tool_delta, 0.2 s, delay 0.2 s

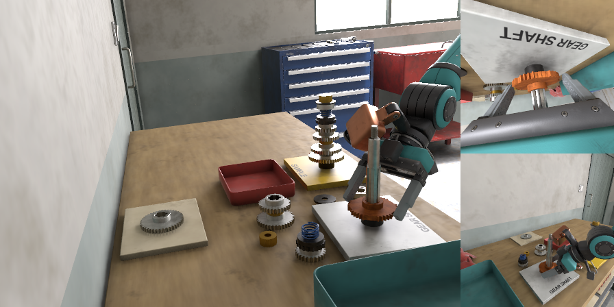R 234 348 693, -59 67 -45, 60 0 -80, 97. Camera 402, -3 32 95, 100 8 0

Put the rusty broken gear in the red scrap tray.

R500500500500500500479
